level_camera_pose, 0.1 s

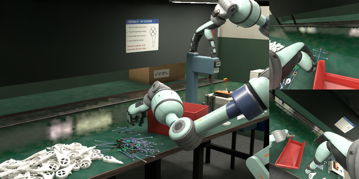R 295 168 1652, 0 100 0, -68 0 73, 96, tips 15 -12 123, 21 106 124, 4 106 125, -13 107 122. L 11 496 1654, 2 93 38, 100 0 -4, 7, tips 15 -31 125, 15 -62 125, 6 -44 74, -9 -40 66. Camera 539, 0 20 98, 100 0 0
R574542663500600500432500573096t500500500i500500500m500500500r500500500 L503624663502593538600500496007t500500500i500500500m500500500r500500500

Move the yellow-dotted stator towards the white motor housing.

L502625664502593538600500494007i499500500
